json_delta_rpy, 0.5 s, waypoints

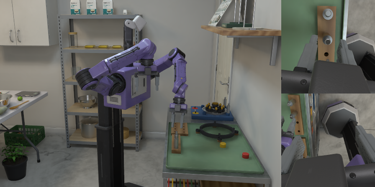R 345 -296 358, 0 0 -100, -81 -59 0, 94. L 469 -172 133, 8 -33 -94, -97 -24 0, 38. Base. Camera 1026 -1559 705, -48 84 -25, 87 49 0

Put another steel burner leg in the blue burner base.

{"right": {"position": {"x": 0.0, "y": 0.4, "z": 0.1}}, "left": {"position": {"x": 0.4, "y": -4.9, "z": -58.0}, "rotation": {"roll": -0.3, "pitch": 0.2, "yaw": -0.9}}}
